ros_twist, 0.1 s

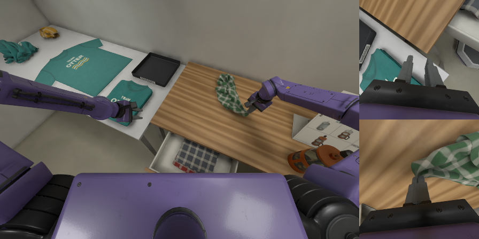R 496 -422 921, 8 -9 -99, 82 57 1, 2. L 438 215 971, 37 -38 -85, -92 -1 -39, 30. Base. Head 0 62. Camera 115 0 1521, 47 0 -88, 0 -100 0

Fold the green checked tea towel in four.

right_twist: {linear: {x: -0.089, y: 0.036, z: -0.012}, angular: {x: 0.06, y: 0.04, z: -0.70}}
right_gripper: {position: 0.001}
left_twist: {linear: {x: 0.000, y: 0.000, z: 0.000}, angular: {x: 0.00, y: 0.00, z: 0.00}}
left_gripper: {position: 0.030}
cmd_vel: {linear: {x: 0.000, y: 0.000}, angular: {z: 0.00}}
head: {pan: 0.00, tilt: 0.00}
